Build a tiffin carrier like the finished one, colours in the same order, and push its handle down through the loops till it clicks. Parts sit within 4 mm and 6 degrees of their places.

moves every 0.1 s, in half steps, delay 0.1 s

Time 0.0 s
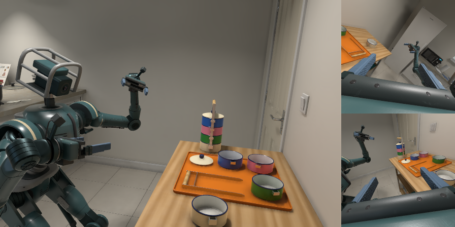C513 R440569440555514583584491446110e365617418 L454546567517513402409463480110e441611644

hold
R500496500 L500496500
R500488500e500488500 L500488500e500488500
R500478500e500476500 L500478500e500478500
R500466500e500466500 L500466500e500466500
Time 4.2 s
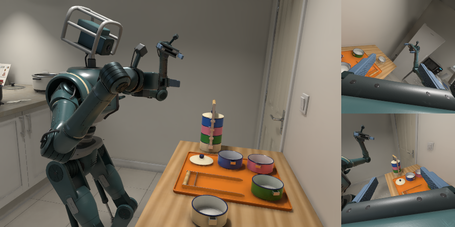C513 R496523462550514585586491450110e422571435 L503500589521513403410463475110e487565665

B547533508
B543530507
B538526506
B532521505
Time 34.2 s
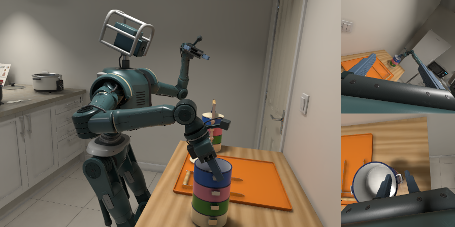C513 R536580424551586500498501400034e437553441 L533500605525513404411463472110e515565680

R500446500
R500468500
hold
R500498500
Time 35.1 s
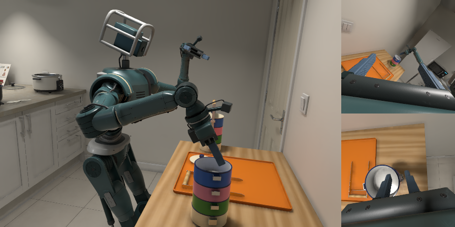C513 R534573425550586500498501400034e437553442 L532500605524513404411463472110e513565681

B460516498
B451520498
B448521499
B449521499
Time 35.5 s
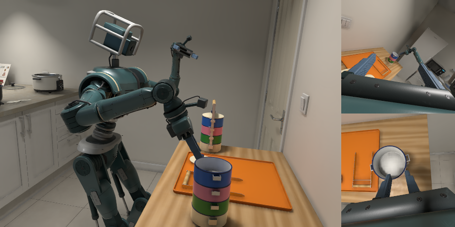C513 R515572437551586499497501400034e419553454 L514500617524513404411463473110e495565693

R500500500 B457517498
B468513498
B481508499
hold
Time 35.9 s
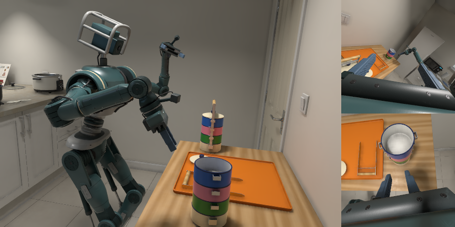C513 R500572446551586499497501400034e404553463 L500500627524513404411464473110e482565702

hold
hold
hold
hold
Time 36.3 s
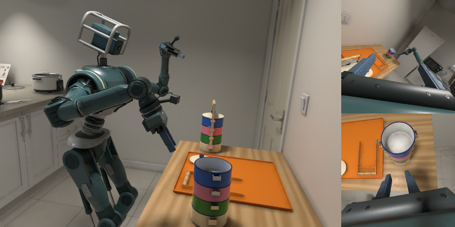C513 R501573446551586499497501400034e405553463 L501500626524513404411463473110e483565701

hold
hold
hold
hold
R504504513
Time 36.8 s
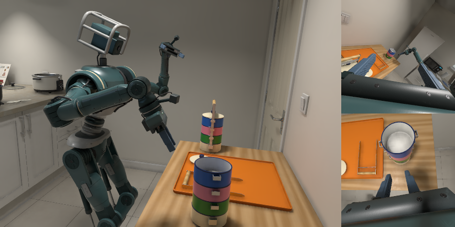C513 R501572446551586499497501400034e405553463 L500500626524513404411463473110e483565701

R511510529500498500500
R520520553
R528528573501496501511
R534532586500496503500
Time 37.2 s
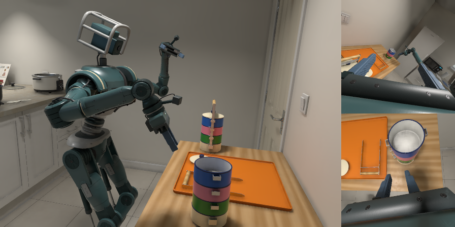C513 R505576456550586500498501400038e406554464 L500500626524513404411463473110e483565701

R536534593500496503500
R534534594500496500500
R534534591500494500500
R536534593
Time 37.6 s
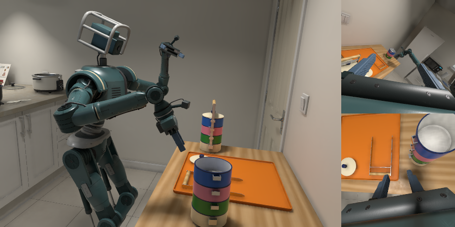C513 R512584476549587501502500400045e414559465 L500500626524513404411463473110e483565701

R536534593501496501500
R534532594501494501500
R534532594
R536534593500496500500
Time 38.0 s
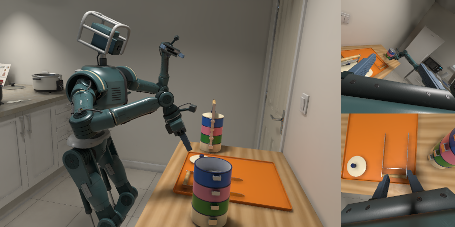C513 R521592500548587503505501400045e426565470 L500500626524513404411463473110e483565701

R534534591500496503500
R534532591500496503500
R534532591500496500500
R534534591500494500500
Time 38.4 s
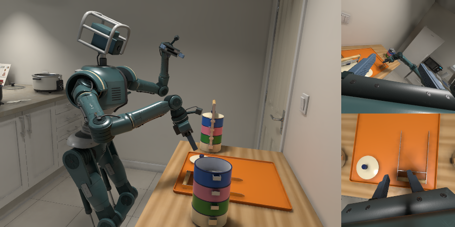C513 R528598517547588504508500400045e440571478 L500500626524513404411463473110e483565702

R534534591501494501500
R534534591501496501500
R534534594500496500500
R534532591500496500500
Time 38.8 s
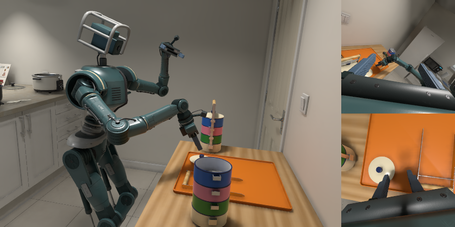C513 R536606538546589506511501401045e452576490 L500500626524513404411463473110e483565702

R532530583500496500500
R525524564
R516516543500498500500
R507506519
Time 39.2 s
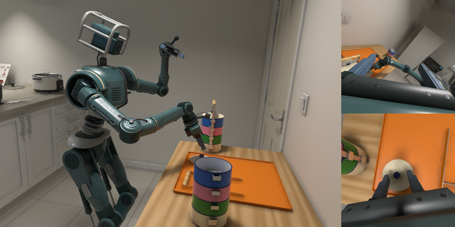C513 R541611552545589507513501401045e460578501 L500500626524513404411463473110e483565702

hold
hold
R499514499
R497532500
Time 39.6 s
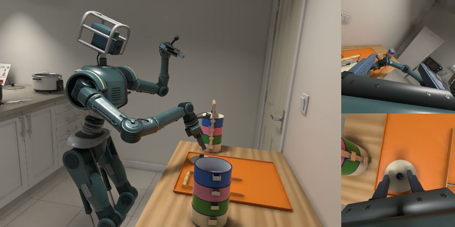C513 R541614553545589507514501401045e460578502 L500500626524513404411463473110e483565701

R497546500499500501500
R497552500
R499544501
R499528501
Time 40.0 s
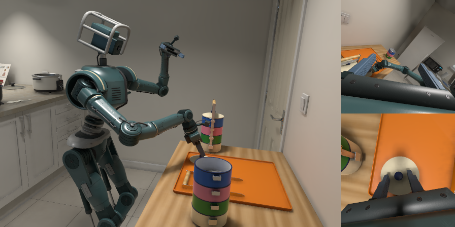C513 R541623553545589506513500401045e458582502 L500500626524513404411463473110e483565701

R499512501
hold
hold
R500498500500500500475
hold
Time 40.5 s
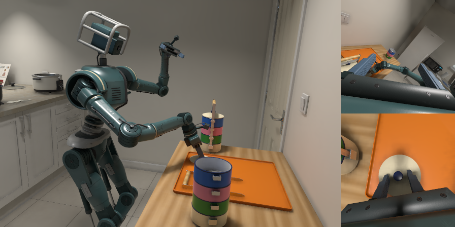C513 R541624553545589506514500401045e458583503 L500500626524513404411463473110e483565701

hold
R500500500
hold
hold
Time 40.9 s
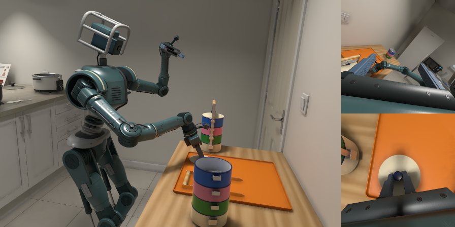C513 R541624553545589506514500401023e458583503 L500500626524513404411463473110e483565701

R500496500500500500496
R500474497
R500448489501502499500
R497432465500506500500
R493428438500510500500
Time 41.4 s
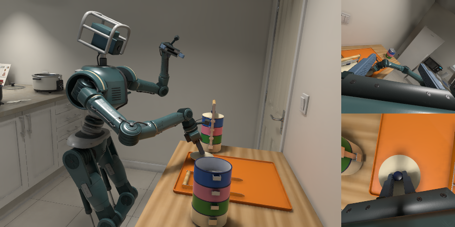C513 R541615550545589506512500401023e458579500 L500500626524513404411463473110e483565701

R494424423500512500500
R492428419500512500500
R491428418500512500500
R491428418500514500500
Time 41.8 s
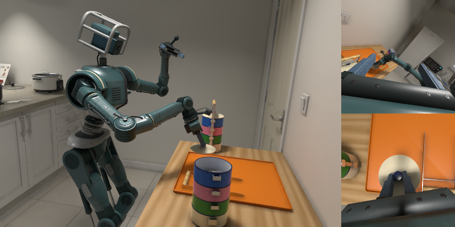C513 R539599532546589502503501400023e454572490 L500500626524513404411463473110e483565701

R491428418500514500500
R491428415499514501500
R491434412499514501500
R491442412500514500500
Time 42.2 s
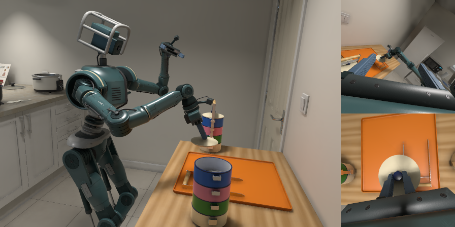C513 R536583513545589497492501400023e450564483 L500500626524513404411463473110e483565701

R491450409500514500500
R490456408500512500500
R490462402500512500500
R489470401500514500500
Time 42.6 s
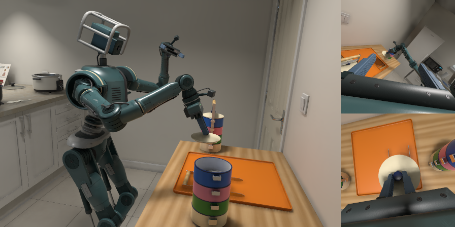C513 R534574493545589493482501402023e445558478 L500500626524513404411463473110e483565701

R489480398499514499500
R487486394499514499500
R487492391500514500500
R487496391499514501500
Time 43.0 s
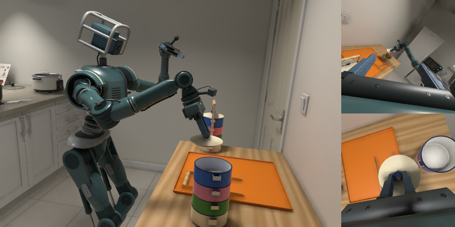C513 R531570470544589489472501404023e440555474 L500500626524513404411463473110e483565701

R487498391497514500500
R489500398499512499500
R491500421499510499500
R494500448
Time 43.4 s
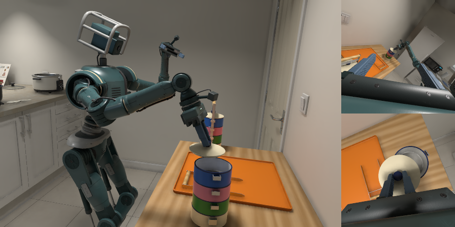C513 R529570448543589485464501407023e438552473 L500500626524513404411463473110e483565701

R496498476499504501500
hold
R501500501500500500500
R501500501
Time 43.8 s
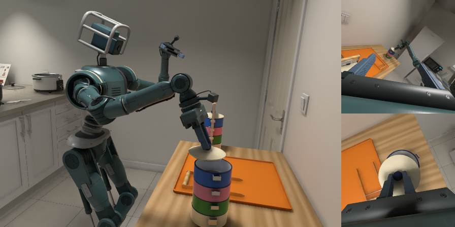C513 R529570445542589484462501407023e439551473 L500500626524513404411463473110e483565702

hold
R500500500
R504502496
R510506490
R518512481
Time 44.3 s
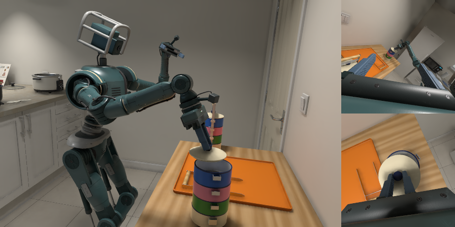C513 R530571444542589484462501407023e440551474 L500500626524513404411463473110e483565701

R520516475
R516516482
R510514490
R504514496
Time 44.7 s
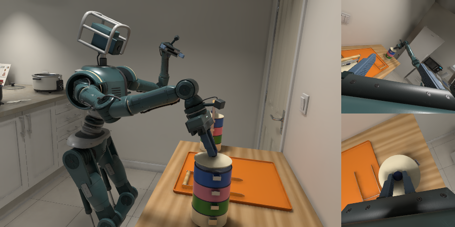C513 R533575440542589484463501407023e444550476 L500500626524513404411463473110e483565701

R501514499
R500512500
R499508501
hold
